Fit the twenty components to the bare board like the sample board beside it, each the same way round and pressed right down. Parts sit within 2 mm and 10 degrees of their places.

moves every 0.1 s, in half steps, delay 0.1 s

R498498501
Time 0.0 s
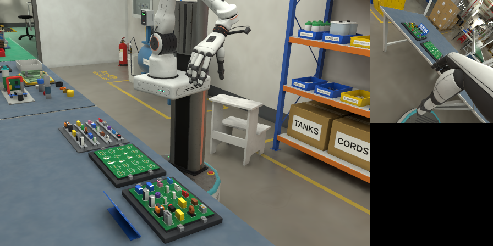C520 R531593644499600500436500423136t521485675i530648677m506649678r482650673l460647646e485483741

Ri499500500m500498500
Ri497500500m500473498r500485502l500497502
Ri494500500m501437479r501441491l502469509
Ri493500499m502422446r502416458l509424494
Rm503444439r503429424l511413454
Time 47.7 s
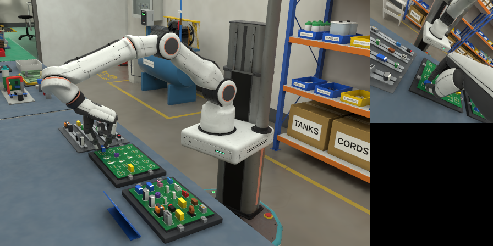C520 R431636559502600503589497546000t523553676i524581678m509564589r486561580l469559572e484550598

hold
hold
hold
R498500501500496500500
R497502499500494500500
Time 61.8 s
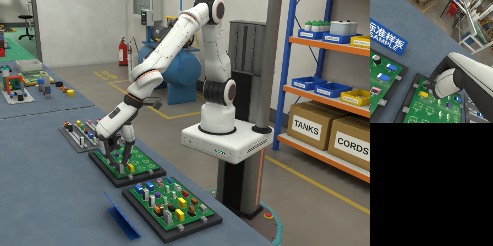C520 R453636523510599507411512456000t521551676i523579677m509564589r485561579l469559572e524520614

R503516505t506532487i506472487m500500501l500500501
R503520505t507539483i507465483
R501524506
R502526508t505538483i508463481m500500499l501500500
R502526508
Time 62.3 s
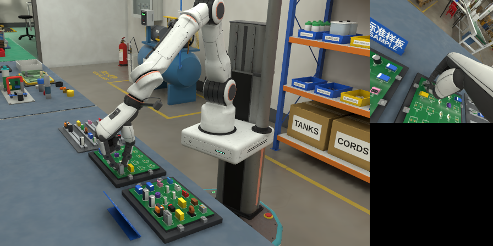C520 R453637523510599507411512456000t521552676i523578677m509564590r485561580l468559573e523520614

R502524508
hold
hold
R503510505t502520493i503480492
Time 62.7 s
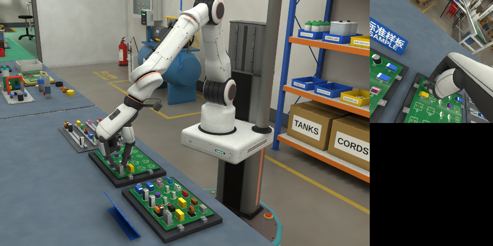C520 R453637523510599507411512456000t521552675i523578677m510564589r485561579l469559572e523520614

R501500502t500499500i500499500l500500501
R501498502i500501500l500500501
R501496502t500499500i500501500l501500500
R502494503t500499500i500502500l501500500
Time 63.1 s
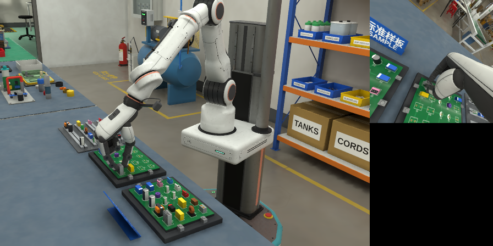C520 R453637523510599508411513456002t521550676i523581678m510564589r485561580l468559573e523520614

R501488502t501498500
R499478503t501491500i499509499m500498506r500497504l501498503
R498470505500502500500t500486500i498518499m500499506r501496505l500499505
R495476516500512500500t500487501m499498511r500497510l501498507
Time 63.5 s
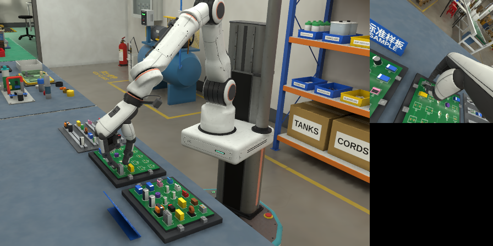C520 R453633523510599507411513457013t522542676i522590677m510563594r486558583l469558575e525519615

R489486529498522501500i499509501m499500506r500499507l501499504
R479494551499536503500m499501506r500499505l501500502
R470498572501550502500m500500503r500500503l501500502
R463500585501562502500m500500503r500500503
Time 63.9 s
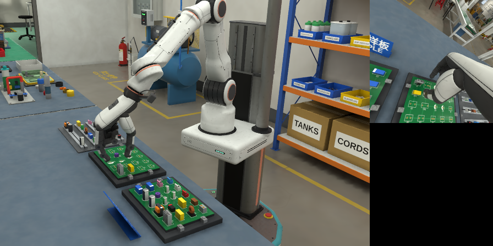C520 R448631533511599504402511481026t521534677i521600678m509562601r486557590l469557580e526518619

R459498594502570503500m500500503r500500503l500500502
R460498599503572505500m500500503r500500502l500500502
R460500599505574504500m500500503
R459502597505574504500
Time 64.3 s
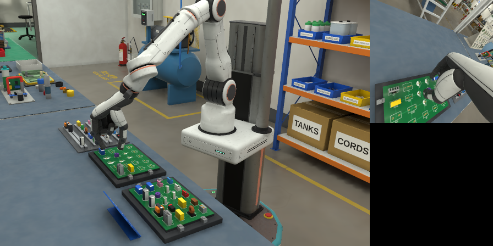C520 R439631553509600498406509534026t521534677i521600678m509561604r486557593l469557583e525518620

R458502595505572504500l501499501
R459500597506572503500
R460500596505572502500l501499501
R460500596505572502500
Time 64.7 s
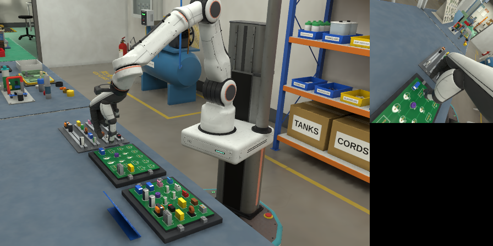C520 R430631573505600496437506578026t521534677i521600678m509561605r486557594l470556584e519519619

R460500596505572502500
R459500594507572501500l500500501
R458500595507572501500
R459502594505572502500
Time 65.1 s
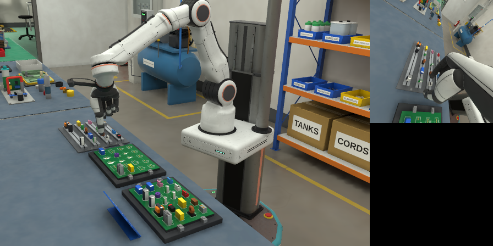C520 R421630594502600497486503599026t521534677i521600678m509561605r486557594l470556585e508524617

R458502595505572502500
R459500597506572499500
R458500595506572499500
R458500595504572500500
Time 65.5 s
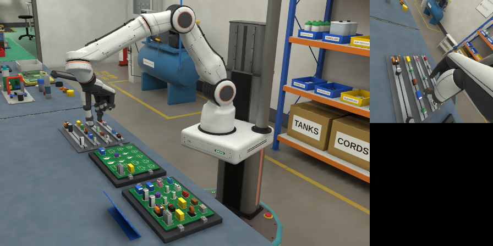C520 R412630614500600500539499592026t521534677i521600678m509561605r486557594l470556585e493531620

R459502597504572500500
R461506589502566499500
R464510583502560499500
R474512563502546499500
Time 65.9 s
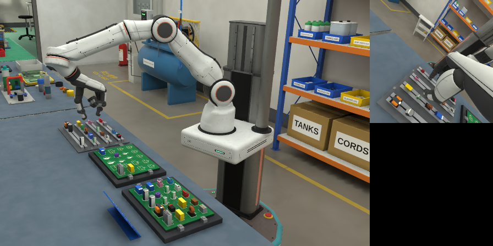C520 R403632633502600502579497561026t521534677i521600678m509561605r486557594l470556585e477542628

R483514542502532499500
R491514524501518502500
R496512509501506502500
R501504502
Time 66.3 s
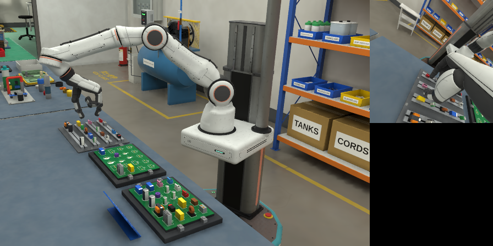C520 R400635640503600502588497548026t521534677i521600678m509561605r486557594l470556585e472547631

hold
R503498501
hold
hold
